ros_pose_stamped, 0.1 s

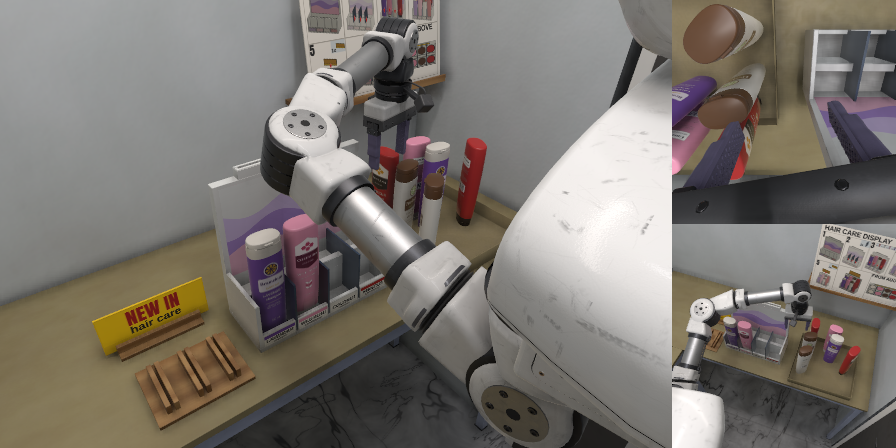R 691 -358 273, 0 0 -100, -3 100 0, 80. Base. Camera 181 352 701, 56 -61 -57, -74 -68 0
pose: {position: {x: 0.6905, y: -0.3577, z: 0.2733}, orientation: {x: -0.015, y: 1.000, z: -0.002, w: 0.001}}
gripper: {position: 0.0802}
base: {forward: 0.0000, left: 0.0000, turn_left: 0.000}

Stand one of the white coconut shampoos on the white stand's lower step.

pose: {position: {x: 0.6895, y: -0.4055, z: 0.2683}, orientation: {x: -0.041, y: 0.999, z: -0.004, w: 0.005}}
